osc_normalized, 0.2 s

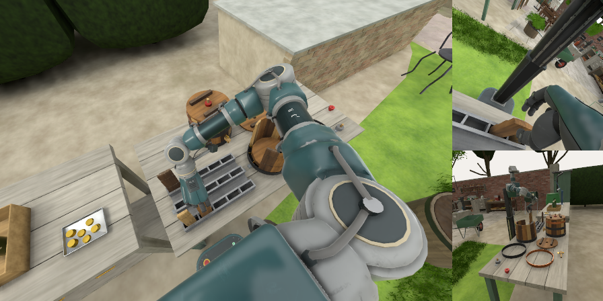R 301 -53 235, 0 0 -100, -99 14 0, 31, tips 15 24 125, 24 70 126, 6 70 126, -10 40 66, -22 39 60. Base. Head -31 58. Camera 113 -39 836, 45 -28 -85, -52 -85 0

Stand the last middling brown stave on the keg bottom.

[-0.009, 0.048, -0.151, -0.010, -0.004, 0.147, 0.35, 0.000, 0.000, 0.000, 0.000, 0.000, 0.000, 0.000, 0.000, 0.000, 0.000, 0.000, 0.000, 0.000, 0.000, 0.000, 0.000, 0.000, 0.000, 0.000, 0.000]
